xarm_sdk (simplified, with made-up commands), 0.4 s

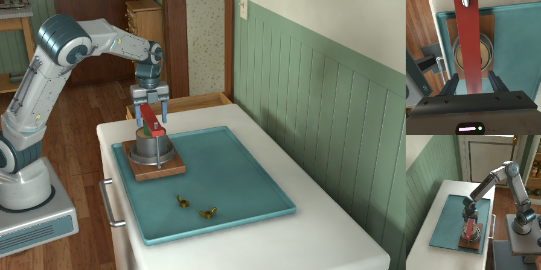R 476 25 171, -1 0 -100, 98 -18 -1, 70. Camera -45 -1282 826, 42 79 -45, 88 -48 -2
arm.set_servo_cartesian([475.6, 24.8, 170.8, -179.7, 0.0, 79.7])
arm.set_gripper_position(542)

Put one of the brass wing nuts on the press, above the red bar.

arm.set_servo_cartesian([475.5, 23.4, 189.9, -179.6, 0.0, 78.9])
